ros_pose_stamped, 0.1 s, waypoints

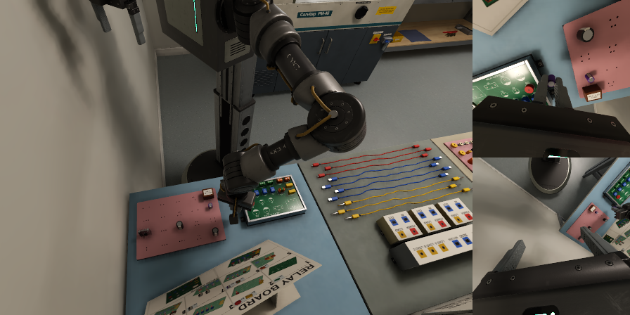R 355 61 513, 0 0 -100, -34 94 0, 110. L 312 491 76, -6 -3 -100, 48 -88 0, 15. Camera 560 717 813, -43 -42 -80, -74 67 5
right_pose: {position: {x: 0.3552, y: 0.0611, z: 0.5133}, orientation: {x: 0.173, y: -0.985, z: 0.000, w: 0.000}}
right_gripper: {position: 0.1100}
left_pose: {position: {x: 0.3117, y: 0.4911, z: 0.0756}, orientation: {x: 0.968, y: 0.250, z: -0.033, w: 0.009}}
left_gripper: {position: 0.0147}

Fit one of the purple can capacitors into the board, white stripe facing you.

right_pose: {position: {x: 0.3552, y: 0.0611, z: 0.5132}, orientation: {x: 0.173, y: -0.985, z: 0.001, w: 0.000}}
left_pose: {position: {x: 0.2023, y: 0.5332, z: 0.0756}, orientation: {x: 0.990, y: -0.136, z: -0.036, w: -0.006}}
left_gripper: {position: 0.0101}
